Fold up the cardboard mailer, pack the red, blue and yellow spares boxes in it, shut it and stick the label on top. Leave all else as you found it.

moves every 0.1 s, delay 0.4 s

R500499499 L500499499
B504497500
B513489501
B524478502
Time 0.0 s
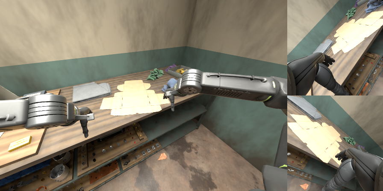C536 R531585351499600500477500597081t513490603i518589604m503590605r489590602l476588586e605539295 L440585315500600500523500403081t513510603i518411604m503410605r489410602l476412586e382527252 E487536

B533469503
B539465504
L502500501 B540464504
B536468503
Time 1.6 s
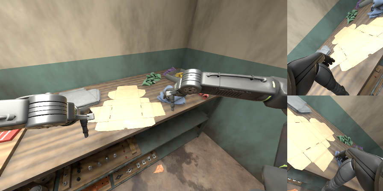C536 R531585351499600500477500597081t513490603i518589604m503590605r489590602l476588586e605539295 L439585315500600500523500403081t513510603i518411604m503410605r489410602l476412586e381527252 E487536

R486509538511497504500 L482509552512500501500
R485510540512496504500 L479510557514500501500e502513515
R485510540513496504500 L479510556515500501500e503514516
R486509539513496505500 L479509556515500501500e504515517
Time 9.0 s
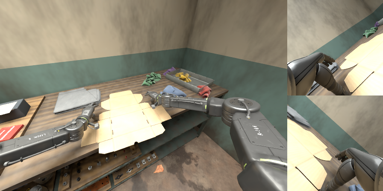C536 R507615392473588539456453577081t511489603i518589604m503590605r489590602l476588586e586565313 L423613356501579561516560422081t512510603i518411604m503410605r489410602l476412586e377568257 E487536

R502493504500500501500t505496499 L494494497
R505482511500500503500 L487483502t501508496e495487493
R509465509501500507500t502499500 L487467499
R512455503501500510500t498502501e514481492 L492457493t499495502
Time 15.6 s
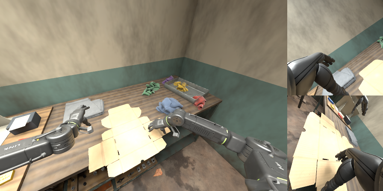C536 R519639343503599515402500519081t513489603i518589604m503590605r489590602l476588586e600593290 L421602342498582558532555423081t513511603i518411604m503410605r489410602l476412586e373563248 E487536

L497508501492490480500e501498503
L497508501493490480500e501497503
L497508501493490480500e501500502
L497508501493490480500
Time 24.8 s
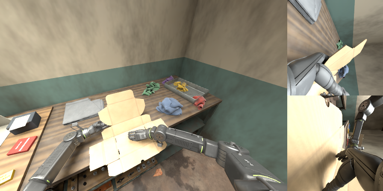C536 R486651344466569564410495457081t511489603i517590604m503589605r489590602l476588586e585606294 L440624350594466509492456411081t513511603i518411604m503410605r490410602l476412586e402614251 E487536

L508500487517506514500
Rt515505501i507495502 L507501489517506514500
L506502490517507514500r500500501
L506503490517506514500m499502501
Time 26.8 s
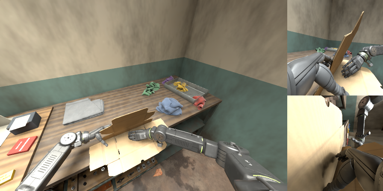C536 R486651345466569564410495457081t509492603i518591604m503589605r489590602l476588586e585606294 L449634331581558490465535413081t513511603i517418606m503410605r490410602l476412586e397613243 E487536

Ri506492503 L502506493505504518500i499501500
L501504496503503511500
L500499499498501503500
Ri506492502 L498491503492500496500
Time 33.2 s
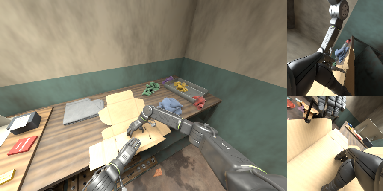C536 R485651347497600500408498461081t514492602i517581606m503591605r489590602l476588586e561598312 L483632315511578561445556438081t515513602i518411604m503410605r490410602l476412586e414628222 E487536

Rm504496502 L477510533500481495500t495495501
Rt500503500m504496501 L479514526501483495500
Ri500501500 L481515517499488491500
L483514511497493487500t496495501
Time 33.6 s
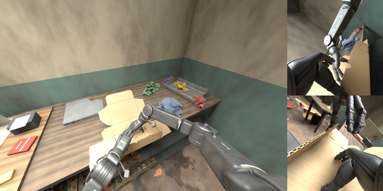C536 R484651347497600500408497461081t515492603i517581606m503590605r489590602l476588586e561598312 L476631325506582558463555425081t511510603i518411604m503410605r490410602l476412586e420630225 E487536

L487512507498496489500t496495501
Ri501501500 L491510504498499493500
Rm504494502 L494504496496500493500
Ri502502499 L496498485493502489500
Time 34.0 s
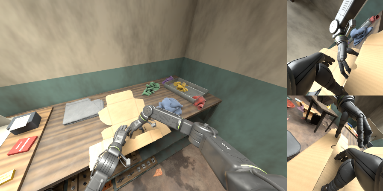C536 R484651347497600500408498461081t514492602i517582606m503591605r489590602l476588586e561598312 L469635333503582557482557420081t512511603i518411604m503410605r490410602l476412586e429633226 E487536

Rt501502501i502502499 L495497468491505487500t493499500
Ri501503499m503493502 L493498452492508486500
Rm502493502 L485504446496507485500t496502499
L476509449499503483500t498502499
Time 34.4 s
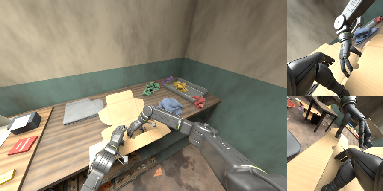C536 R484651347497600500408498461081t514492602i517582606m504591605r489590602l476588586e561598312 L467635332512585551492552415081t513506605i518411604m503410605r490410602l476412586e428632226 E487536

Rm501494502 L467512461499496485500t500502499
L462511475496490488500t503502500
Rt499503501i500499500 L465506500495487493500t505502500
L472501523495486497500
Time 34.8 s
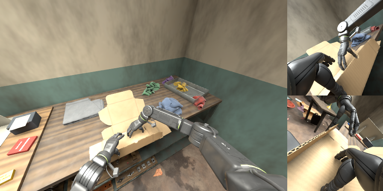C536 R485651347497600500408498461081t515491603i518585605m505590605r489590602l476588586e562598311 L465635318528585544494547412081t508508604i518411604m503410605r490410602l476412586e420630216 E487536

Ri499499500 L483501540492486499500
Ri499498500 L494504547489487499500e524519553
Ri499502500m501494502 L509509547488491499500
Ri500504499 L523511542489496499500
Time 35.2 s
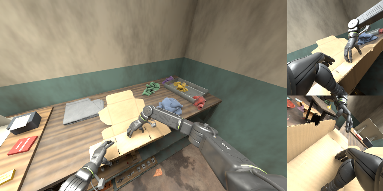C536 R485651347497600500408498461081t514491603i518585605m504590605r489590602l476588586e562598312 L452638313533583545512543411081t512511603i518411604m503410605r490410602l476412586e415625203 E487536

Rt499503500i500505499 L537511530492500500500t501498501
L546508517495502499500t502497501e527506528
Rm501494503 L543506502499502494500e521505508
Rm501494503 L534505493502501489500e514504491
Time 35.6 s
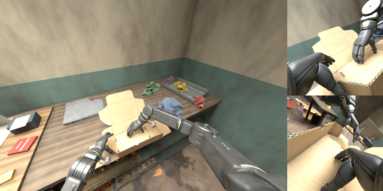C536 R485651346497600500408498461081t514491603i517586605m504590605r489590602l476588586e562598312 L451641326530587539523533408081t512512603i518411604m503410605r490410602l476412586e421630216 E487536

L520504491503500490500
Rt498503501 L508502495502500495500
L494499504499500504500t502501500
L482497510497500512500
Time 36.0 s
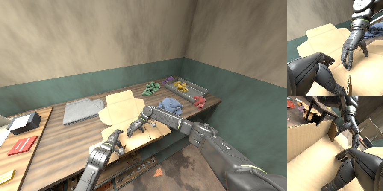C536 R484651346497600500408498461081t514491603i517589604m504590605r489590602l476588586e561598311 L465643332533588533522527406081t512509603i518411604m503410605r490410602l476412586e430633227 E487536

Rt498503500 L469495509495499516500t501502500
L461493501496498516500
Rm501493502 L457488489497499511500t500501499
L458484479t499500500
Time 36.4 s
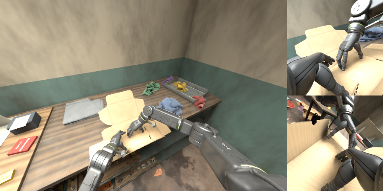C536 R484651346497600500408497461081t514491603i517589604m503590605r489590602l476588586e562598312 L467644331536587534523527407081t514509604i518411604m503410605r490410602l476412586e432633225 E487536

L471487481
L485493489t499500500
hold
hold
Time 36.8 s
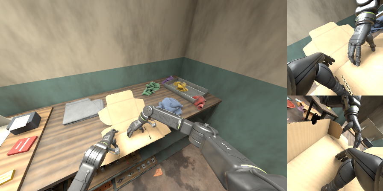C536 R484651346497600500408497461081t514492602i517589604m504590605r489590602l476588586e562598311 L454641330521593531520527406081t514511603i518411604m503410605r490410602l476412586e425631228 E487536

L500500500
Rt497503501
hold
hold
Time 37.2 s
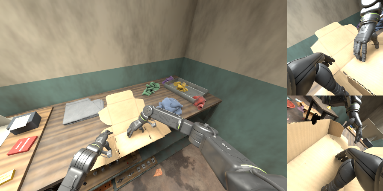C536 R485651346497600500408497461081t514491602i517589604m503590605r489590602l476588586e562598311 L449638326521593530519527406081t513510603i518411604m503410605r490410602l476412586e419630225 E487536

L499500500
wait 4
R502510498502499498500 L492497479505503502500
R503510498504499499500 L484492457510506504500
R503510497507500500500m500493502 L475489443513509505500
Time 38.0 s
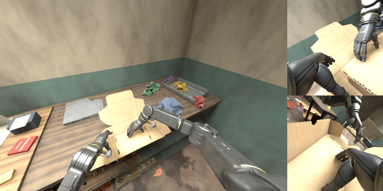C536 R484651346497600500408497461081t514491603i517589604m503590605r489590602l476588586e562598311 L448638326521593530519526406081t513511603i518411604m503410605r490410602l476412586e419630225 E487536

R503510496508500502500t496503500 L472489446512512504500e449456432
R503510497509499502500 L470493474505514498500e437450469
R503510498509499503500 L470497505497515491500e432448511
R502509499507499502500m502493502 L471499529491513486500
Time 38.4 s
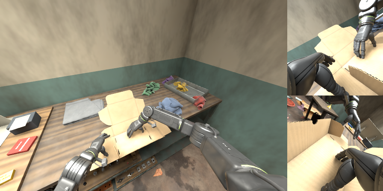C536 R485651346496600504408498461081t514491603i517589604m503590605r489590602l476588586e564598311 L444636315519591538514535407081t513511603i518411604m503410605r490410602l476412586e412625210 E487536

R502509499505500502500 L472500539488511484500
R502509499503500501500m503493501 L474500541486510483500
R503509499503499501500 L475500541485509483500
R503509500502499501500 L477499541485508483500
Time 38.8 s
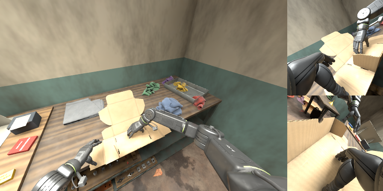C536 R485651346492599514408498461081t512491603i517589604m502590606r489590602l476588586e567599310 L436635311529589536501538407081t513511603i518411604m503410605r490410602l476412586e397613203 E487536

R503509499502499501500t499504500i501500500 L480499540486507483500
R503509499501499501500 L484499539486508483500
R503509499501499501500t499504501 L486500537486508483500
Rm503494501 L488501534486508483500
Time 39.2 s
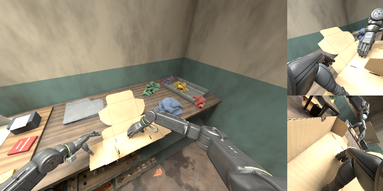C536 R485651346490598519408499461081t512491602i517589604m503589605r489590602l476588586e570600308 L428636323549585517495522403081t513511603i518411604m503410605r490410602l476412586e382600221 E487536

R502509500500499501500 L490503532485507483500
R503509500500499501500t500504501 L494505526484506484500
L500508521484505485500
L519517514485503488500
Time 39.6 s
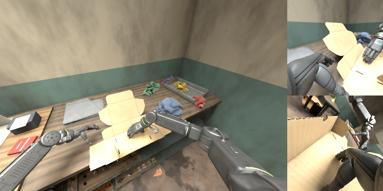C536 R485651346489597522408499461081t512490602i518589604m503589605r489590602l476588586e571600307 L422636337569573495488505401081t513511603i518411604m503410605r490410602l476412586e386603242 E487536

Rm502495501 L538525509487501491500
Rm502496501 L549528505493505497500
L548524502499511501500
Ri500499500 L536515498508513503500
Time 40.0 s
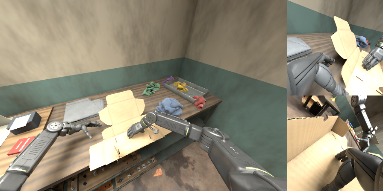C536 R485651346489597523408499461081t512491602i518589604m504589605r489590602l476588586e572600307 L421637343579558480481492402081t513511603i518411604m503410605r490410602l476412586e393603255 E487536

Rt500503501 L523507495515511504500
L513502493520506504500
Rt501503501m502497501 L507500493522502505500
Ri500501500 L505498493523500505500
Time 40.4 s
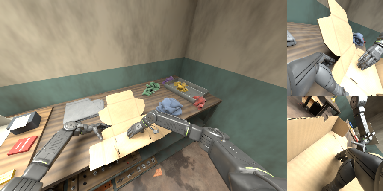C536 R485651346489597523408499461081t512491602i518589604m504589605r489590602l476588586e572600307 L436645345580552469473486405081t513511603i518411604m503410605r490410602l477412585e401606263 E487536

R503509500m501498501 L505498493523499506500
L504499493523499506500
Ri500501500 L504501493522499507500
L504505493522500508500i499500500
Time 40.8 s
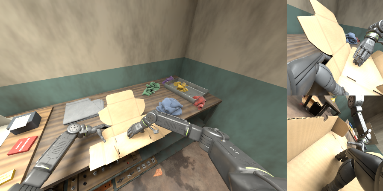C536 R485651345489597523408498461081t512491603i518588605m504588606r489590602l476588586e572600307 L441646343574563477466506406081t513511603i518411604m503410605r490410602l477412586e403609260 E487536

Rm501498501 L504509493520500509500
Rm501499500 L504508495514500507500i500501500
Rt502503500 Lt496500500
Ri501500500
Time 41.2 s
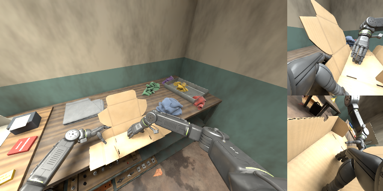C536 R485651346489597523408499461081t512491603i518589604m504589606r489590602l476588586e571600307 L441646341569572496466528410081t513511603i518410604m503410605r490410602l476412586e401614251 E487536

Lt493502499
Ri501499500 L505510499502500499500t492503498
Lt491504498
Rt503503501m502499501 Lt490504498
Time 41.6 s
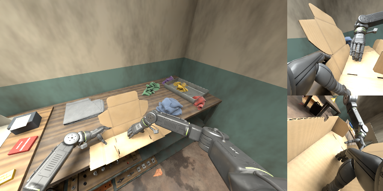C536 R485651346489597523408499461081t512491602i517590604m503589605r489590602l476588586e571600308 L441646341563578507463538415081t518508604i517411604m503410605r490410602l476412586e401615246 E487536

Lt491504498
Lt490505498
Ri500498501 Lt490505497i501501500
Lt486505497
Rt504503501m501500500 Lt487505496i501502501
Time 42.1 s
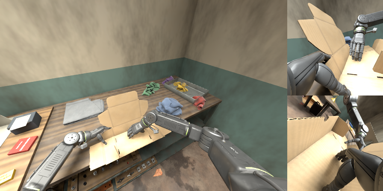C536 R485651346489597523408499461081t512491602i518590604m503589605r489590602l476588586e571600308 L441646341562578507462537415081t518509604i517411604m503410605r490410602l476412586e400615246 E487536

Lt486506496i501502501
Lt485506496i501504501
Lt486506496i500505501
Ri500497501 Lt485506496i500506502
R502505499495501499500t505502501 L503511498502501499500i500506502
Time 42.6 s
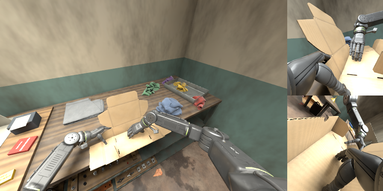C536 R485651346489597523408499461081t512491602i518589604m503589606r489590602l476588586e571600308 L441646341562578507463537415081t517509604i518412604m503410605r490410602l476412586e400615246 E487536

R503499499489503495500i500496501 L504511498502503499500t486507496
R506489499484506493500i501495501m502500500 L504511498502505499500i500502500
R509477499482508493500e498484511 L505511497502507498500
R515463500484511496500t499499501i500499501m500499500 L505510496503506498500
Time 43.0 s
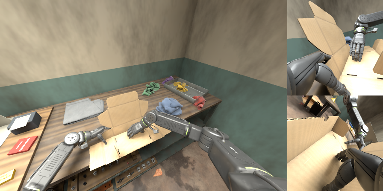C536 R485651346489597523408499461081t512492603i518589604m503589605r489590602l476588586e571600308 L441646341562578507463537415081t516509604i518416606m503410605r490410602l476412586e400615246 E487536

R523452503489512499500t497497500i500503500m499500500 Lt484507496i500498500
R531450506493514504500i499504499 Lt483507495i500499500
R537452507496514508500t498498499
R541463508497516510500 Lt482507495
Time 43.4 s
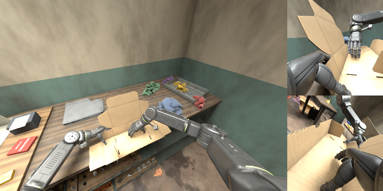C536 R487646344497600507405499468081t517493604i518585605m505590605r489590602l476588586e569597309 L442646340563578503458537417081t518510604i518420606m503410605r490410602l476412586e400615247 E487536

R540476506497518511500 Li500501500
R538487504496519510500 Lt484508495
R535494501495520510500 Lt483508495
R532497498495520509500
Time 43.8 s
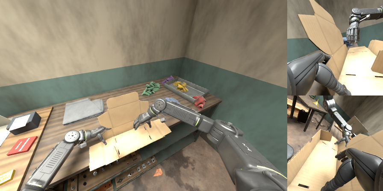C536 R498630346492600500402492484081t513490603i517588605m504590605r489590602l476588586e579591309 L442646340563578502457537418081t517510604i517419606m503410605r490410602l476412586e401615248 E487536

R529498496495520509500
R526500493496520509500
R522502490497520510500
R519508484497520510500 Lt483508494
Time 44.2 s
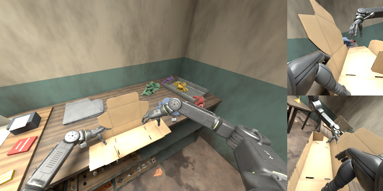C536 R510625348480598498402480507081t513490603i517588605m504590605r489590602l476588586e593589300 L442646340563578502457537418081t517511603i517420606m503410605r490410602l476412586e400615248 E487536

R517515479498520511500e528483468 Lt482507494i501501501
R509526478499517510500 L502511497t481507494
R497536482500511508500 Li501500500
R483536494 Li501499499
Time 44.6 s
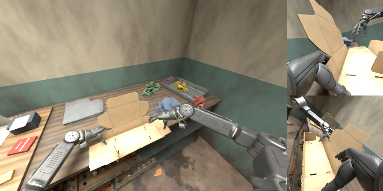C536 R519625345467594501411469533081t513490603i517588605m504590605r489590602l476588586e607585287 L442646340563578502457537418081t517511603i517420606m503410605r490410602l476412586e400615248 E487536

R474524511 Lt482507494i501497499
R468511524
R464502532502499498500 Li500497499
R458502528501498498500 Lt483508494i500499500
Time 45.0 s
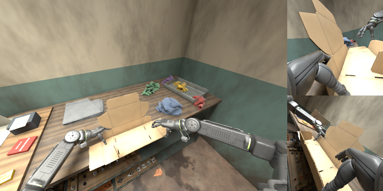C536 R521634339459591506421461546081t513489603i517588605m504590605r489590602l476588586e611583282 L442646340563578502457537418081t515511603i518420607m503410605r490410602l476412586e400615248 E487536

R452505517498498499500 Li500501500
R451508502493498503500 Li500501500
R454508489489497507500t500502501
R463507477488497509500 Lt483507495
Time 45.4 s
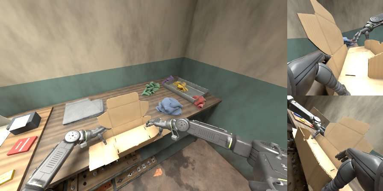C536 R510638347458591506420461546081t513489603i517588605m504590605r489590602l476588586e603592287 L442646340563578502457537418081t516511603i518416605m503410605r490410602l476412586e400615248 E487536

R475506468492498507500t501503501 Li500501500
R486504469495499504500e503503494 Lt483508495
R494502480498500502500t502502500 Li500502501
R499501497497503503500 Lt483508495i500502501
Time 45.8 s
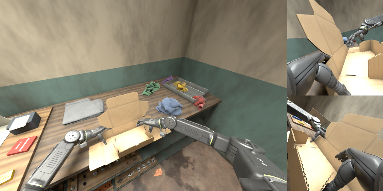C536 R495641347455589497420461547081t512488603i517588605m504590605r489590602l476588586e592599294 L442646340563578502457537418081t516511603i518417605m503410605r490410602l476412586e400615248 E487536

R503499514493508506500 Li500503501
R513497527492510507500t502499500 Lt482508495
R527493537494509506500t502500500
R541489536 Lt481507494
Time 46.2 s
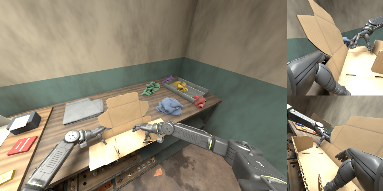C536 R490642338450586491422460548081t512492603i517588605m504590605r489590602l476588586e591601293 L442646340563578502457537418081t517511603i517417606m503410605r490410602l476412586e400615248 E487536

R552484529t500499500
R557488524499500498500t499498500 Lt479507494
R558500524495498494500
R554512531491497489500t499499500 Lt479507494i501500500
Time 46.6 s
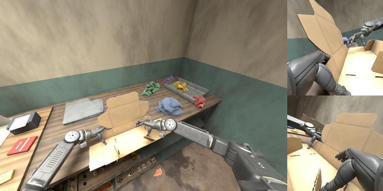C536 R496640347443582489430459559081t514492603i517588605m504590605r489590602l476588586e591602292 L442646340563578502457537418081t517511603i517419606m503410605r490410602l476412586e400615248 E487536

R549520539488496485500
R531519546488500485500e472488536 Lt481507494i501499500
R505510552490507487500 Lt479507494
R482503539494509490500
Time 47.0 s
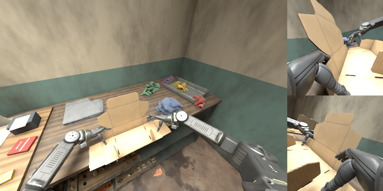C536 R515638357446583486429463560081t513490603i517588605m504590605r489590602l476588586e596599290 L442646340563578502457537418081t516511603i517420606m503410605r490410602l476412586e400615248 E487536

R468500512498505491500 Lt478506493
R471499482498500494500
R485497461495499497500 Lt476506493i500499500
R493498451493503499500 Lt476506493
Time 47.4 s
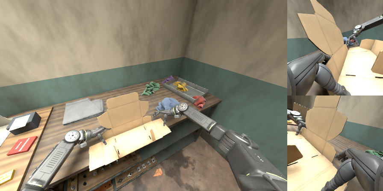C536 R524644372458587476426482565081t513489603i517588605m504590605r489590602l476588586e588596300 L442646340563578502457537418081t516511603i518419606m503410605r490410602l476412586e400615248 E487536

R490502447495509499500 L501511497503501499500t476506493
R479505450498512496500i501501500 Lt476505493i500498499
R469505456500513490500i501501500 Li500495499
R459504467501513486500i502501500 Lt476505492i500494498
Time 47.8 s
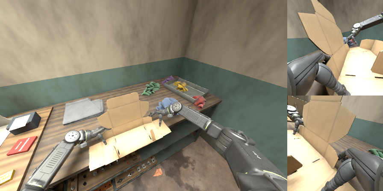C536 R517643364463589472427491568081t513489603i517588605m504590605r489590602l476588586e589594300 L442646340563578502457537418081t515511603i518417606m503410605r490410602l476412586e400615248 E487536

R450503479501514484500
R450504492504515487500 Li500497499
R456506502509516493500i501500500
R468506506510514498500 Lt477506493
